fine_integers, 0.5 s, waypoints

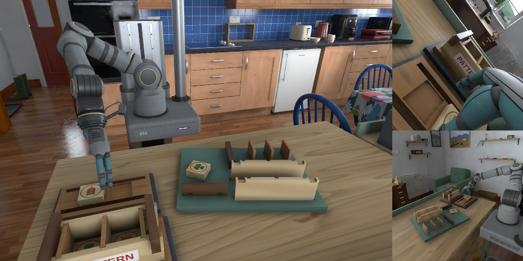R 493 -154 89, 0 -3 -100, 99 11 0, 77, tips 12 -6 105, 18 85 105, 3 84 105. Base. Camera 1011 -69 444, -86 24 -45, 27 96 0
49285,-15351,8875,20843,23216,-392,7745,1214,-551,10467,1787,8489,10547,334,8418,10539,0,0,0

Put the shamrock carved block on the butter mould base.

47180,2130,8812,12306,28846,-18,7741,1223,-553,10469,1779,8523,10544,341,8429,10534,-3,10,-1
